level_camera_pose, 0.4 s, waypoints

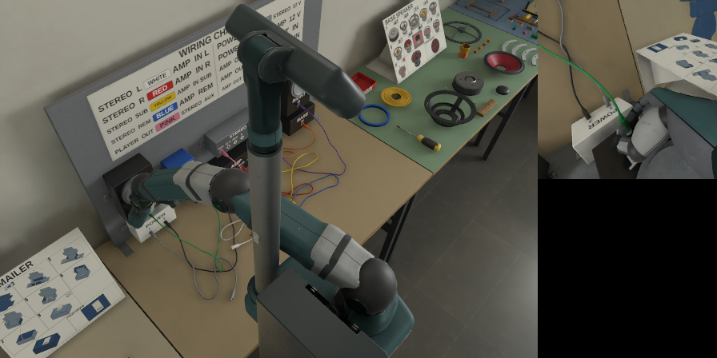R -389 1159 831, 0 71 71, -57 58 -58, 6, tips 23 32 107, 18 61 108, 7 45 63. Base. Camera 1326, 0 77 64, 100 0 0
R403790458500571571443558442006t500500500i500500500m500500500 B500500500

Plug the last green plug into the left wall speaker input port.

R404790457500571571443558442007t496500500i500502500m500498508
